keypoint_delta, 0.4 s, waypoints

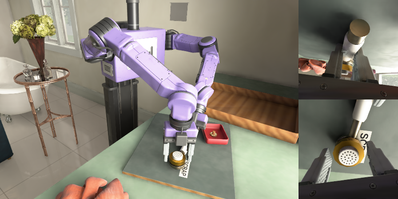R 96 446 498, 0 100 0, 100 0 -1, 66. L 144 464 586, -32 74 -59, 88 0 -47, 23. Base. Camera 497, 0 43 90, 100 -1 0

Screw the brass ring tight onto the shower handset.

R500500500544500424458499575 L500500500493500504507500496
